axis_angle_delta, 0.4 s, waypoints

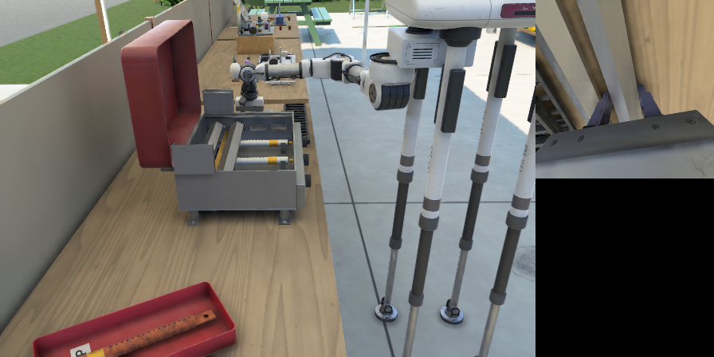R 705 -387 12, 1 0 -100, 100 0 1, 44. Base. Camera 553 1380 674, 4 -89 -45, -100 -3 -3

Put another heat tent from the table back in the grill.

position: 0.0 0.0 2.5; rotation: 0.03 0.37 -0.93 0.1; gripper: 3.4
